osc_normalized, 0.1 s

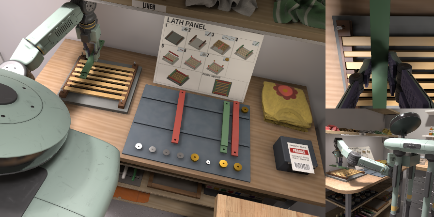R 755 188 909, 0 -1 -100, 12 -99 1, 25. Base. Camera -45 -306 1682, 62 12 -77, 28 -96 8

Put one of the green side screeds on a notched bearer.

[0.039, 0.078, 0.001, 0.000, 0.000, 0.000, 0.76, 0.000, 0.000, 0.000]
